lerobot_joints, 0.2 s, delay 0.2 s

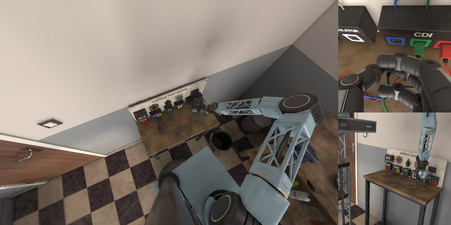R joints -12 84 35 100 -19 -7 41, 464 557 62, -10 60 -80, 98 -6 -17, 11, tips 0 -30 180, 30 -19 148, 0 4 171, -30 -18 147. Torso joints 855. Base. Head 56 66. Camera -27 253 1133, 22 34 -91, 83 -56 0
{"j1.pos": -12.4, "j2.pos": 83.9, "j3.pos": 35.0, "j4.pos": 99.6, "j5.pos": -19.4, "j6.pos": -6.8, "j7.pos": 41.2, "grip.pos": 7, "thumb_x.pos": 0.0, "thumb_y.pos": -29.5, "thumb_z.pos": 180.0, "index_x.pos": 30.3, "index_y.pos": -18.9, "index_z.pos": 147.6, "middle_x.pos": 0.0, "middle_y.pos": 4.5, "middle_z.pos": 170.7, "ring_x.pos": -30.3, "ring_y.pos": -18.4, "ring_z.pos": 147.5, "t1.pos": 854.9, "forward.pos": 0.0, "left.pos": 0.0, "turn_left.pos": 0.0, "pan.pos": 56.3, "tilt.pos": 66.1}

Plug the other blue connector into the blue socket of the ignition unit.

{"j1.pos": -13.4, "j2.pos": 83.8, "j3.pos": 34.7, "j4.pos": 98.9, "j5.pos": -18.4, "j6.pos": -6.9, "j7.pos": 41.9, "grip.pos": 0, "thumb_x.pos": 0.0, "thumb_y.pos": -13.5, "thumb_z.pos": 175.7, "index_x.pos": 30.3, "index_y.pos": -18.9, "index_z.pos": 147.3, "middle_x.pos": 0.0, "middle_y.pos": -12.2, "middle_z.pos": 161.1, "ring_x.pos": -30.3, "ring_y.pos": -18.3, "ring_z.pos": 147.7, "t1.pos": 854.9, "forward.pos": 0.0, "left.pos": 0.0, "turn_left.pos": 0.0, "pan.pos": 56.2, "tilt.pos": 66.1}
